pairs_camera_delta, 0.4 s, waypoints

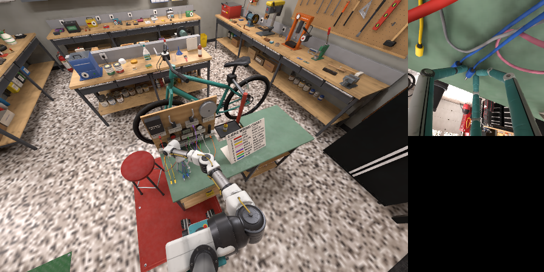R -137 324 1191, 36 85 38, 87 -45 20, 16, tips 0 -29 200, 6 3 200, -6 4 200. Base. Camera 1165, -1 -59 -80

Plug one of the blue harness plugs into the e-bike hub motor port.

position x=+0 y=+2 z=+1 rotation rx=+0.0 ry=+0.1 rz=-0.1 grip=-16 thumb thumb_x=+0 thumb_y=+5 thumb_z=+0 index index_x=-4 index_y=-2 index_z=+0 middle middle_x=+4 middle_y=-2 middle_z=+0
